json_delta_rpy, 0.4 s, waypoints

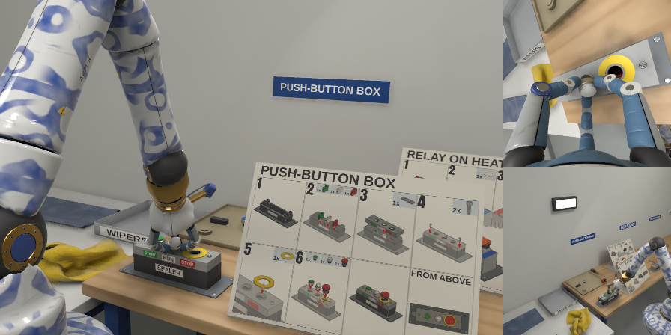R 537 23 86, 55 21 -81, -72 -38 -59, 24, tips 0 -20 146, 18 10 146, -18 10 146. Base. Camera -289 -388 468, 93 28 -23, 29 -96 3

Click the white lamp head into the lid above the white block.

{"arm": {"position": {"x": 1.0, "y": -1.0, "z": -0.6}, "rotation": {"roll": -2.6, "pitch": 5.6, "yaw": -0.7}, "grip": 0.07, "thumb": {"thumb_x": 0.0, "thumb_y": 10.0, "thumb_z": -4.3}, "index": {"index_x": -14.0, "index_y": -7.3, "index_z": -6.2}, "middle": {"middle_x": 13.0, "middle_y": -7.0, "middle_z": -6.0}}}
